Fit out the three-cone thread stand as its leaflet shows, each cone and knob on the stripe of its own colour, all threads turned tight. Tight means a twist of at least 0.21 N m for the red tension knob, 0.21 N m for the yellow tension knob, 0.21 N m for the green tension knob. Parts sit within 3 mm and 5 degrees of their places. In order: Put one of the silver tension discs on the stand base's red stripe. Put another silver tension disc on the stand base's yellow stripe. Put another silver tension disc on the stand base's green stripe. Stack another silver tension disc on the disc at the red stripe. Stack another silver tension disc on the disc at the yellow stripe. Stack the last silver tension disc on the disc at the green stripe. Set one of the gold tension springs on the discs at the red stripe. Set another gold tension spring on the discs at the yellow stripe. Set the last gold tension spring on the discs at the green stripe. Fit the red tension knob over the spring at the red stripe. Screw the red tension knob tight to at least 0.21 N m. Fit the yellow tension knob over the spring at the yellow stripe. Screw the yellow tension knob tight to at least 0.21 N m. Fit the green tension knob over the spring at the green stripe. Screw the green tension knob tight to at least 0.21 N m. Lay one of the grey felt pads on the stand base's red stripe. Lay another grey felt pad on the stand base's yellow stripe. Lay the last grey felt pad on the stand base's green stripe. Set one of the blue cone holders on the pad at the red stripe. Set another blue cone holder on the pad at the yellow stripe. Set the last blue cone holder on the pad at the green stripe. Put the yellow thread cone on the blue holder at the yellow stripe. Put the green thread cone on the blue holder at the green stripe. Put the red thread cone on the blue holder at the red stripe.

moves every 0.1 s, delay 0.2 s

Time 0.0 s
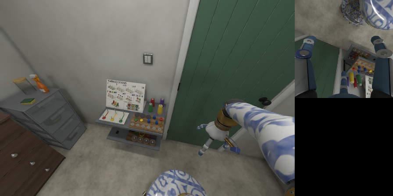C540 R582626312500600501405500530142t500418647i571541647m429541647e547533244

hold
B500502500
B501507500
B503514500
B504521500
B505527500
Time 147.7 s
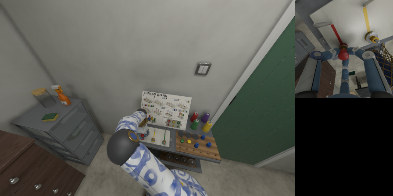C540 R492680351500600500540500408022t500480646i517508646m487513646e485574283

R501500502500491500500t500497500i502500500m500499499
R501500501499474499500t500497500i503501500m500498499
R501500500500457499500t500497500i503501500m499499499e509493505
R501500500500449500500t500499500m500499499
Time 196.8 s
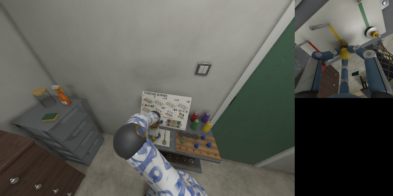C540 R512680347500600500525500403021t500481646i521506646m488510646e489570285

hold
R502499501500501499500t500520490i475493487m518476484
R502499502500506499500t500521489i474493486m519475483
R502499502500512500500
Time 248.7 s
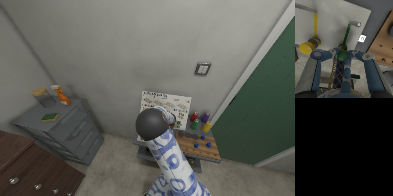C540 R536681343500600500586500449018t500479646i509511643m496516644e505562293

R497499498500517500500
R497498498500517500500
R496498498499519500500t501520489i490498495
R496498499499530500500
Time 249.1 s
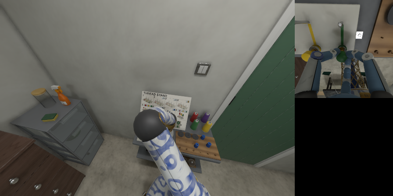C540 R536681343500600500571500429015t500481646i509509643m498515643e503563293

R496498499500542499500t501520490i488499495m501470490e482512496
R496498499500548499500t501521489m499470491e480514495
R494498500500546500500t500515493i487492491m506481491e483513496
R494498501500529500500
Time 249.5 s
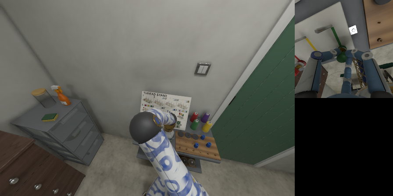C540 R536681342500600500529500404012t500484644i509506643m501515642e497568292

Rt500515493i486493491m504480493
R495499502t500516493i484495491m501480495
R495499502t500517492m499480496
Rt500513494i487496493m499488498
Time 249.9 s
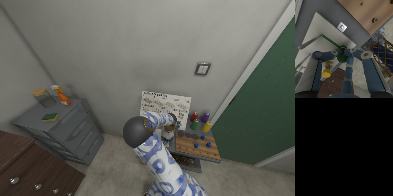C540 R536681342500600500494500400014t500484645i512502643m508515638e495569292

R494500501t500504498i495499498m499497500
R494500500500498500500t500499500i500500499m499501501
R494500499500496500500t500498499i500500499m497501501
R495500499500491501500t500498499i500501499m496501501
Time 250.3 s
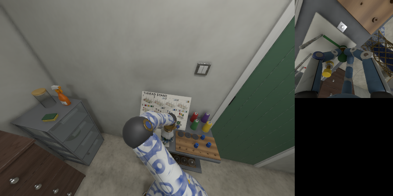C540 R536681342500600500494500400016t500484646i513503644m510515637e494569291

R497500500499474501500t500498499i499501499m494501502
R498501500499456500500t500495500i501504500m487504505
R498500500500447501500t500493501i504507501m476504508
R498500500500445501500t500493501i505508502m468500509e516487502
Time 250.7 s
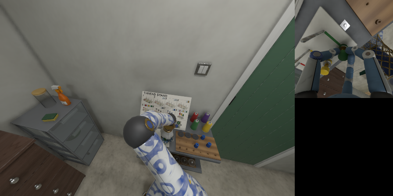C540 R535681342500600500521500402023t500479646i517505644m508517637e498566292

R499500501500445501500t500498501i505507502m469499508
R500500501500445500500t500501500i502503501m482495504
R500500500500446501500m497495501
R500500499500446501500i499499500m504496499
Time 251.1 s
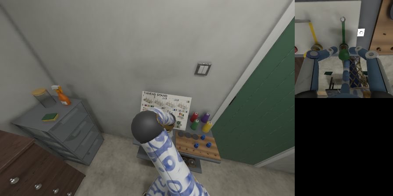C540 R535681342500600500585500447040t500473647i522514646m476518647e506561292

R500499500500447501500e517491501
R500499500500447501500
R500500500500446500500m502499500
R500500500500446500500
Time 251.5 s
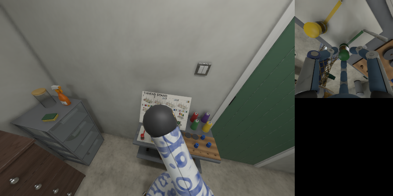C540 R535681342500600500597500525036t500474646i522513646m477514646e514556293

R500499500499447501500
R500499500499447501500
R500500500500447501500
R500500500500447501500e515496502
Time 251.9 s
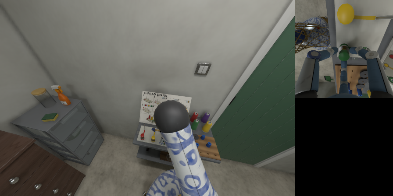C540 R535680342500600500549500587035t500474646i522513646m478513646e522553294

R500499500500447501500
R499500500500447501500
R500500500500447500500
R500500500500447500500
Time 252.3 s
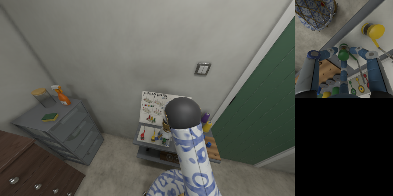C540 R535680342500600500472500596035t500474646i522513646m478513646e529552295

R500500500500447501500
R500500500499450501500
R500499500500469500500
R500499499500489500500
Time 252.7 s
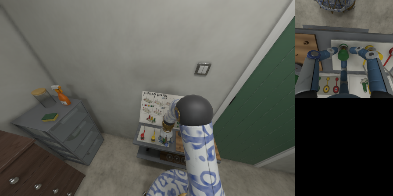C540 R535681342500600500412500547035t500474646i522513646m478513646e537551296

R500500499
hold
Rt500502500i498499500m502499500
R500500500500502500500t500504500i496497500m504498500
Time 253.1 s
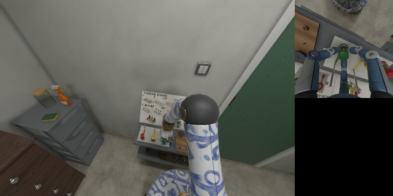C540 R535681342500600500404500529035t500474646i522513646m478513646e538551296

R500500500500503500500t500504500
R500500500500505500500t500504500i496497500m504498500
R500499500500511500500t500504500i496498500m504497500
R500499500500527500500t500499500i496498500m504497500e488501498
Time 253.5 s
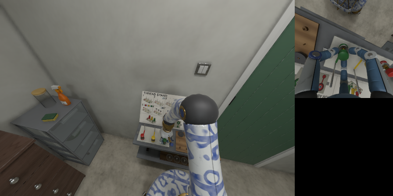C540 R535681342500600500405500532027t500478646i518511646m482511646e537551296

R500500500500544499500t500501500i499500500m501499500
R500500499500551499500t500508496i491495495m508493495
R501500499500553499500t500516493i483491490m516487489
R501500500500553499500t500519491i478488486m522484485
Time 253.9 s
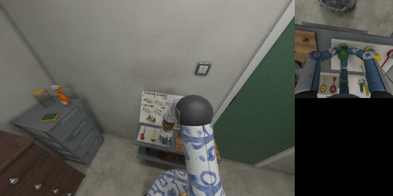C540 R535680342500600500431500573025t500477647i517509647m483512647e531551296

R501499500500553499500t500517492i476491486m519481486
R501499500500553500500i475495486m515479487
R500499500501551500500i473498487m510475489
R502498499501539499500i476502489m509472488
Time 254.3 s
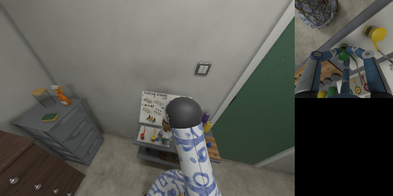C540 R535681342500600499503501600021t500481646i517502645m492517645e525553295

R502498499500526499500i477506491m506469488
R503498499500519500500t501517492i478509492m504467488e491502498
R501499499500495500500t501517491i478511492
Rt501517491i480513493
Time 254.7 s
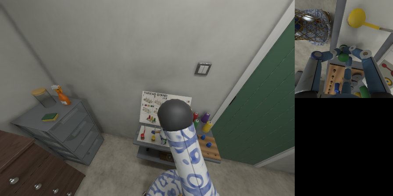C540 R534681342500600499552501586018t500482645i513497643m496519643e520554294

R503499498
hold
hold
R504499498500507500500t501517491i479511492m507466486
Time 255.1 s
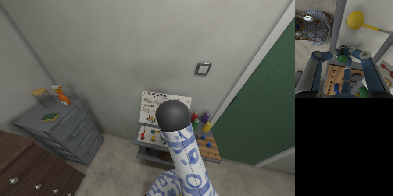C540 R534681342500600500545500589016t500483645i511499643m493519644e520554294

R504499498500514500500t501517490i478511491m508465485
R504499497500517500500t501517491
R504499497500518500500t501517491
R505499497500518499500t501516491
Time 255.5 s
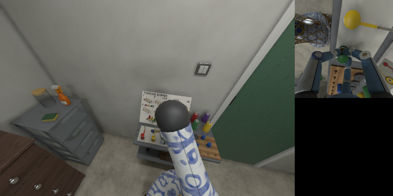C540 R533681343500600500557500582015t500484644i510499643m494519644e519555294

R505499497500517499500t501515491i479512491
R505498496500513500500t502515491
R505498496499509500500t502515492m503464487
R505498496499507499500t500515493i482498490m509476490
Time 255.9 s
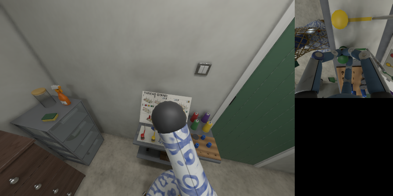C540 R533681343500600500575500566013t500486644i510497642m499519642e517555294

R505498496500506499500
R504498496500506500500
R504498497500507500500
R504498497500511499500
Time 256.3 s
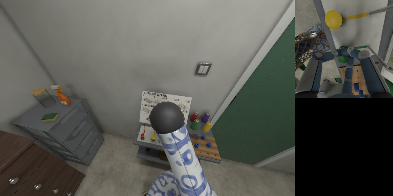C540 R534681342499600500581501559015t500485644i510494641m504519640e516556294

R503498497501515499500
R503498497501517499500
R503498497500518499500
R503498497500518499500
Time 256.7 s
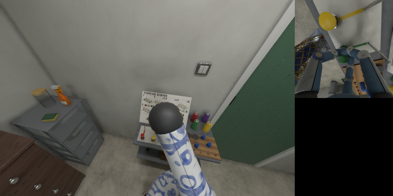C540 R534681342499600500590501543016t500485645i510492641m506519639e515557294

R503498497500517499500t500518491i480502491m502476493
R503497496500517499500
R503498495500517499500t500519491i481503491
R503499495500517499500i480503490m496482499
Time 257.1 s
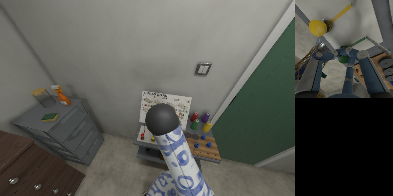C540 R534681343499600500598501518015t500485645i508491640m511516636e512558293

R503500496500518499500t500519490
R503501496500518499500i479502489m495487501
R503501495500517500500t500519490
R503501495499517500500t500499501i500514506m478497514
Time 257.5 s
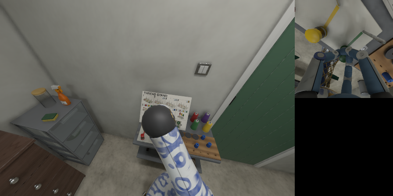C540 R534681343500600500600500491012t500487646i509491641m514507632e509559293

R504501495499517500500i498513506m480496514
R503502495499517500500i497513506m481496514
R502503494499516500500i493512504
R502504494499510500500t500509497i490511499m484496509
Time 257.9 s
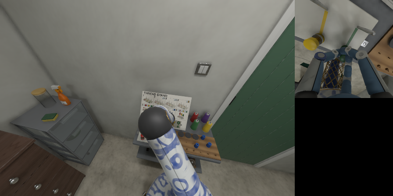C540 R534680343500600501594501466014t500485647i511490643m514505635e507560292

Rt500516492i480506491m492492502
Rt500523487i472502483m500488496
R501504493499500500500t500523487i472501484
hold
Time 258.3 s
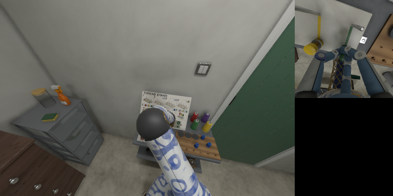C540 R534680343500600501589501455013t500486647i510489643m514504635e506560292

Rt500521488i475500486m501490497
R502499494t500513492i482504491m494494502
R502495494499498500500t500499498i498513500m479502509
R502493493499492500500t500488500i511520504m467510512
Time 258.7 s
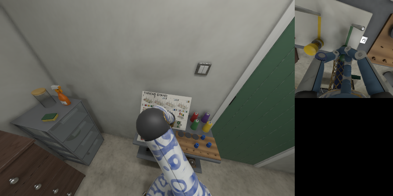C540 R534680343500600501589501454013t500487647i510489643m514504635e506560292

R502492492499486500500t500488500i513521504m463511512
R501496495499483500500t500490500i512518504m464513510
R501498498499483500500t500496500i508512501m469511506
R502498498499483500500i502506500m479506504e504497499
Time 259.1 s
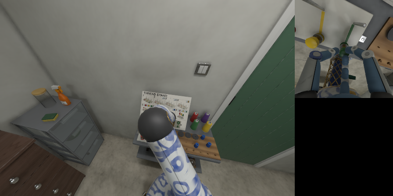C540 R534677342500600500595500469027t500475646i521508646m486511644e508557290

R502496497499483500500i499502500m499498500
R501495497499483500500m508496499
R502495498500483500500m510496499
R502496498500484500500
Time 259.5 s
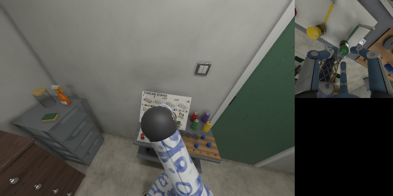C540 R535675341500600499600500494041t500474646i523513646m471515647e511555289

R502497498500485500500m503499500
R502498498500491500500
hold
hold
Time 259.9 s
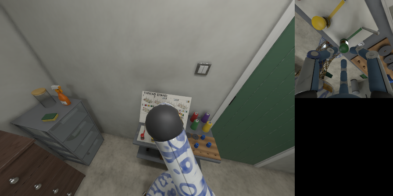C540 R536674340500600500599500514036t500474646i522513646m477513647e513553288

hold
hold
R497507502
R494513504500500501500
R496514503
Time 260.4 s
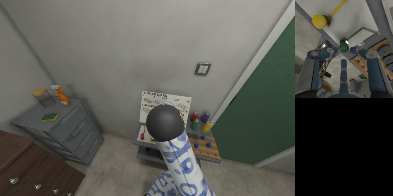C540 R535675341500600499599500514036t500474646i522513646m477513647e513554289

R499511501
R500506500
hold
hold
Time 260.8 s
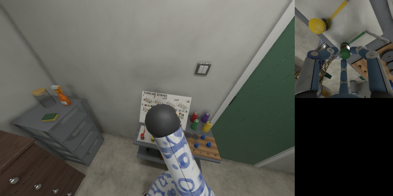C540 R534680341500600499599500514036t500474646i522513646m477513647e513556292

hold
Rt500504500i496498500m504498500
hold
R500500500500501500500t500504500i496498500m505498500
R500500500500502500500t500504500i500499500m505497500
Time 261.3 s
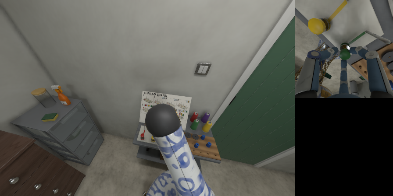C540 R534680341500600500599501514031t500477646i520512647m480512647e513556292

R500500500500503500500t500504500i501500500m504497500
R500500500500505500500t500504500m504497500
R500500500500510500500t500504500m501500500
R500500500500515500500t500502499i495498498m504497498
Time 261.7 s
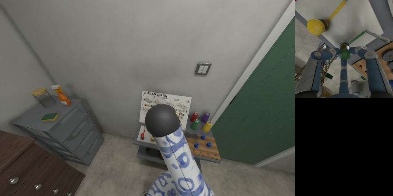C540 R534680341500600500600501509025t500481647i521512647m484509647e512557293

R500500500500517499500t500507496i488494495m511493494
R501500500500517499500t500511494i483491492m516490491
R500499500500518500500t500513494i481491491m516489490e491505499
R501499500500518500500t500515493i478492490m517487489
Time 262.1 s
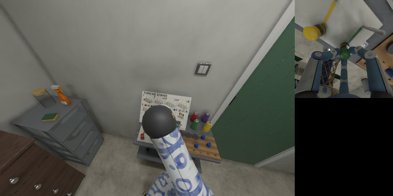C540 R534680341500600499599500486023t500482646i521509646m486510646e510558292

R500499500500518500500t500517492i475493488m518485487
R501499500500518500500t500518491i472493486m520483485
R501499500500518499500i472495486m519481485
R501499500500517499500i471497486m518479485
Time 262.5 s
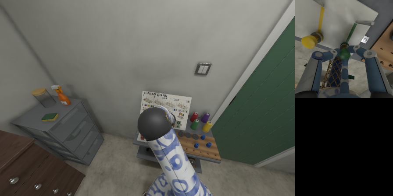C540 R534680341499600499592500460022t500483646i522505646m488512646e507560292

R501499500500513500500i470499486m517478485
R501499500500509500500i469500486m515476485
R500500500500498500500
Ri468501486m514474485
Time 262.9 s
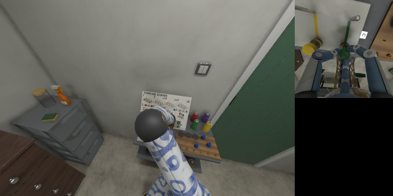C540 R534680341500600499583500444022t500483646i522505646m489513646e505561292

R501500500500499500500
Ri472495486m514474485
hold
Rt500514493i479495490m513481488
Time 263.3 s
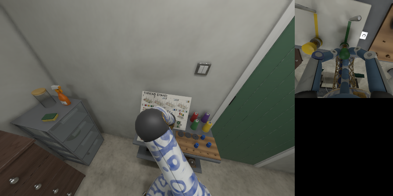C540 R534680341500600499585500448021t500482646i519511646m489512646e505560292

R500499500t500505498i493498497m504494497
R500499500500500500500t500499500i500501500m500501500
Rt500499500i501501500m499501500
R500498500500500500500t500498500i501501500m498500500
R500492500t500498500i501502500m497500500
R501484501500498500500t500495500i504503500m493502500
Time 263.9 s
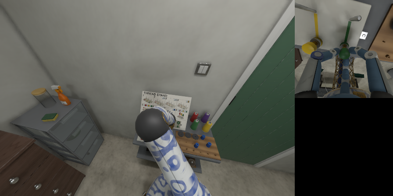C540 R534680341500600499586500448026t500480646i521511647m488514646e506560291

R505475503500488500500t500488500i510506500m485504500
R510470505500476500500t500485500i512507500m483505500
R518472509500465500500t500489500i508505500
R525477512499457501500i503502500m493502500
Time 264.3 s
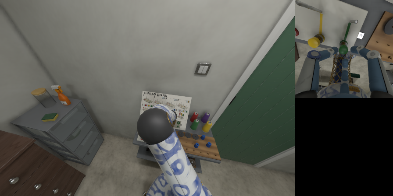C540 R536670342500600500594500465047t500468647i529517647m475517646e509554287

R529484515499454501500e527493509
R532490515500453501500e525497512
R533497515500453500500e526500515
R533502516500453500500e528503517
